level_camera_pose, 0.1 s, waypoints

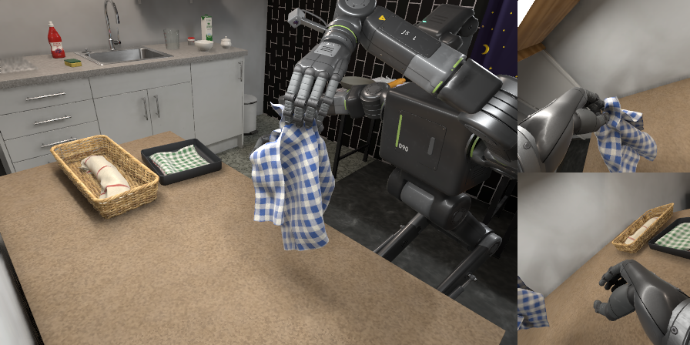R 38 432 804, -16 37 -91, -99 0 17, 30, tips 15 24 124, 21 69 125, 4 69 125, -13 70 121, -28 72 109. L 75 204 554, -22 96 -19, 43 27 86, 0, tips 17 -52 123, 21 -69 125, 4 -62 125, -12 -62 121, -28 -64 110. Base. Camera 603, 2 50 87, 100 -4 0
R509608451484537409401500517030t500500500i500500500m500500500r500500500l500500500 L519551389478596481543527586000t500500500i500500500m500500500r500500500l500500500 B500500500

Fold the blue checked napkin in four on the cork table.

R510608451484538409401500517030r500499500 L518550390478596481543527586000t499492496i500503499m500504499 B500501500
